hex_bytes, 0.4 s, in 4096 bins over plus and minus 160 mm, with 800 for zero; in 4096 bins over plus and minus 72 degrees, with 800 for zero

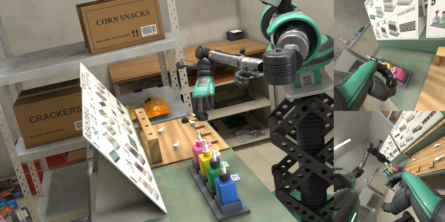R 286 524 1657, 45 1 -89, -89 1 -45, 51, tips 15 14 124, 24 80 126, 6 80 125, -10 40 66, -21 39 60. L 39 519 1315, 0 100 0, 34 0 94, 25, tips 15 -25 124, 23 -65 125, 6 -66 125, -10 -41 57, -21 -41 52. Base. Camera 707, -6 34 94, 99 17 0

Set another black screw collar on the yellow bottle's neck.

8008008008008008007828008008008008008008008008008008008008008008006C92F67C880080765BE3F8008008008008008008008008007F77E57E87FA7EF7F1800800800
